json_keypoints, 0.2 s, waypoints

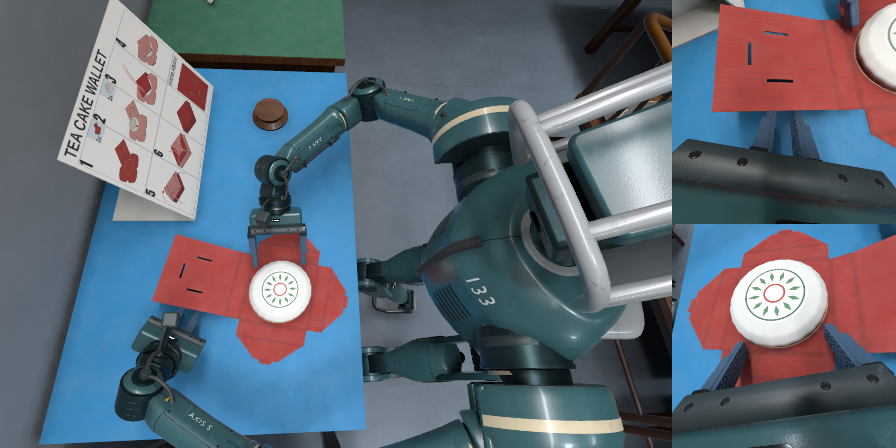R 424 -74 16, -6 72 -69, 100 8 0, 99. L 604 54 30, 0 -68 -74, -87 37 -34, 20. Base. Camera 346 161 798, -6 -39 -92, -100 -1 7
{"right": {"points": [431.1, -160.6, 99.3, 364.9, -79.1, 16.3, 483.1, -69.2, 16.5]}, "left": {"points": [604.7, 135.3, 118.8, 587.2, 61.6, 23.6, 621.7, 46.9, 37.0]}, "base": [0.0, 0.0, 0.000]}

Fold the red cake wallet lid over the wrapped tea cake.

{"right": {"points": [429.1, -159.8, 87.8, 363.2, -80.6, 2.4, 481.3, -70.5, 2.9]}, "left": {"points": [589.2, 142.3, 109.2, 586.3, 57.9, 21.6, 621.0, 48.1, 39.1]}}
